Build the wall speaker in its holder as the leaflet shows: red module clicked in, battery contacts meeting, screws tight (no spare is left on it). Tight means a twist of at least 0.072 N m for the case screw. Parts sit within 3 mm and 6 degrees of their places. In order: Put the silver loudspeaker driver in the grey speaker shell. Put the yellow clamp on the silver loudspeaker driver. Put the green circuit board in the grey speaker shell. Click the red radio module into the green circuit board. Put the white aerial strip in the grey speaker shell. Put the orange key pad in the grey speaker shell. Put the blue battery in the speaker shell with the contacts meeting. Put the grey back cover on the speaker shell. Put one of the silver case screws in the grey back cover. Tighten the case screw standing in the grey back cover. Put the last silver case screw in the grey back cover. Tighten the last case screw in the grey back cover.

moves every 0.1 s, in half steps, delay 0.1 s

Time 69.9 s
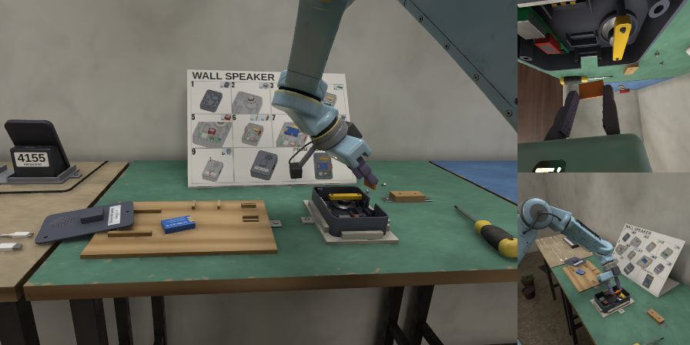C518 R553549407566575509483504598037e526461339

R503528498506508501500
hold
hold
hold
hold
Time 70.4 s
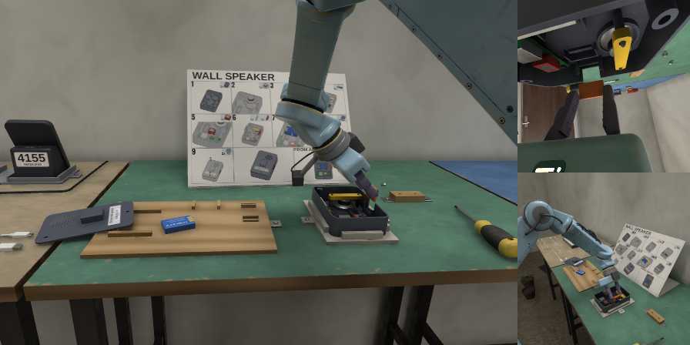C518 R553553406566575508489499599037e525463340

R498504501494500499500
R497510502488500496500
R498512501487500495500
R500510500492500496500
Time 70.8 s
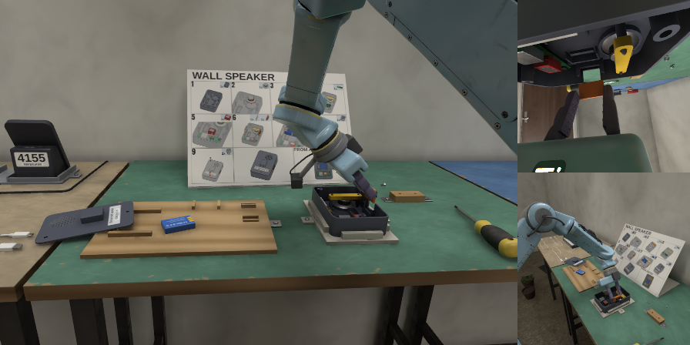C518 R553555407567574504488505599037e525465342

R503508500497500495500
R502504503499502496500
R501502504
R502504503
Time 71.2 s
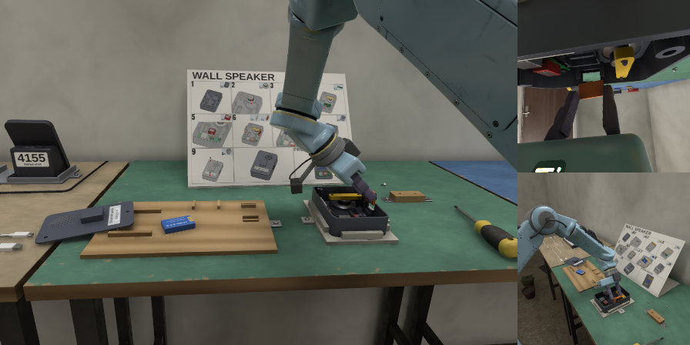C518 R553556407569572501490508599037e524468343

R502506503503500500500
R502506503504500499500
R501506502
R500506503502494499500
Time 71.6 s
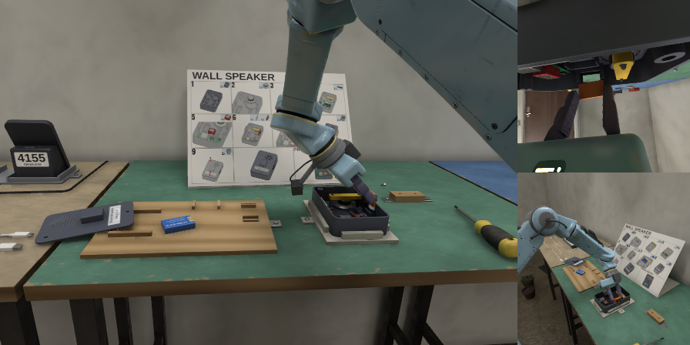C518 R554557407570572502490507599037e523469344

R500504503501490502500
R500502503504492502500
R500504503507496503500
R500506503508498504500
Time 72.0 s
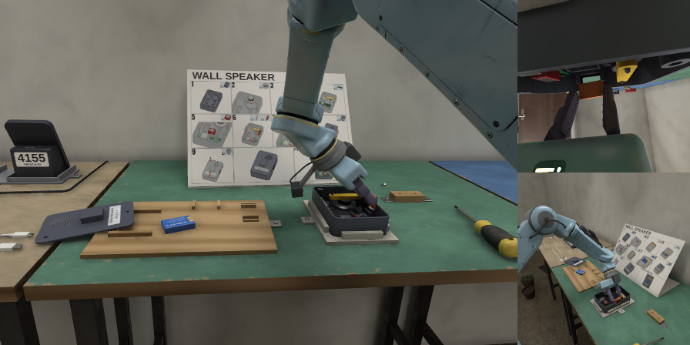C518 R554558407569572506486505599037e523468343

R500506500509502506500
R500506500506502505500
R497506500503502505500
R497504500
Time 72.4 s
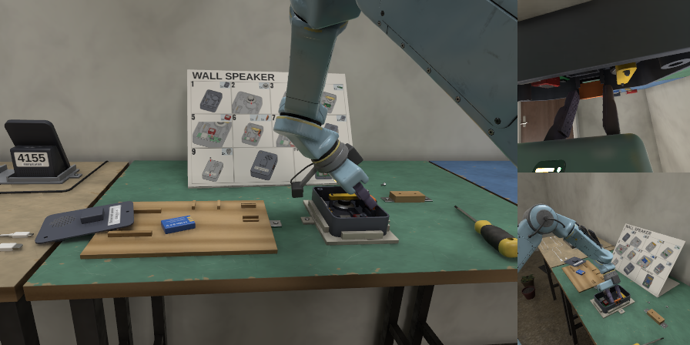C518 R554559407566574508488500599037e524467342

hold
hold
R498502501498500501510
R498502501498500501508
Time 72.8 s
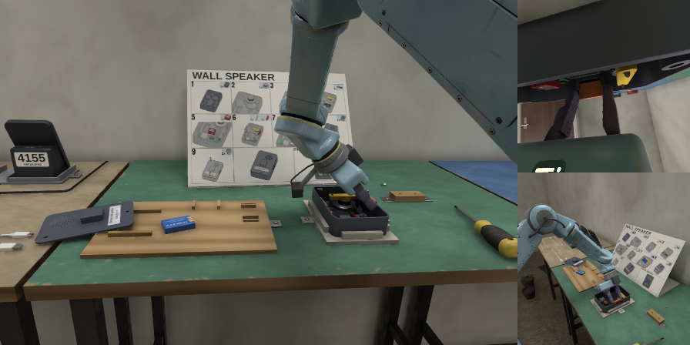C518 R554559407566575508488500599037e524467342

R500500500
hold
hold
R500498503
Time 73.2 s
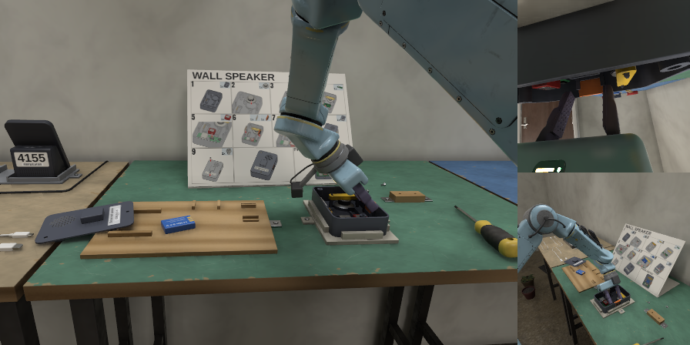C518 R553559407566575508488500599045e524467343

R499496506
R497476502
R493448500500498503500
R455450492497496510500e514464475
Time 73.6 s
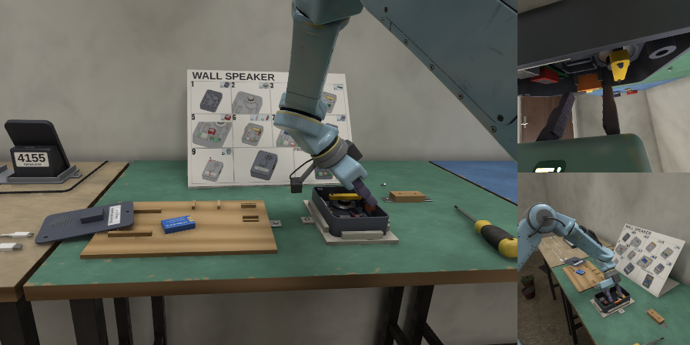C518 R553556407565575508488500599045e524466342

R408476484492492520500
R377498478490488527500
R374506476488488528500
R372510477488486528500
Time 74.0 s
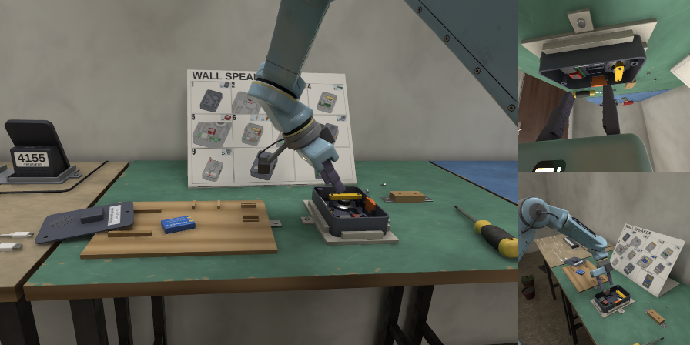C518 R533551403552585507481504598045e525460337

R369512477489486530500
R369512477490486531500
R370512479492486530500
R372510477492484530500
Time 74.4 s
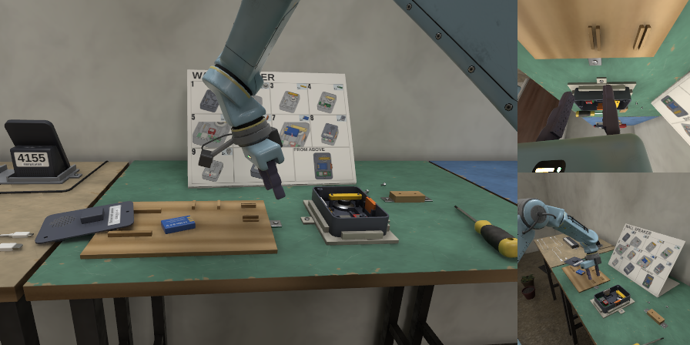C518 R504553398532595504469506595045e522461336

R371510476492484530500e487518509
R372510477495486531500e485522510
R373514479496486529500e481526511
R400522482497488524500e481528511
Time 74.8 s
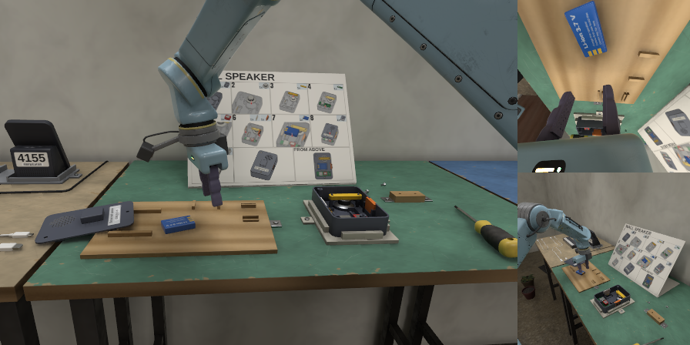C518 R476555392510599501458503591045e518465337

R439532489499492516500
R473528497499496508500
hold
R498502501
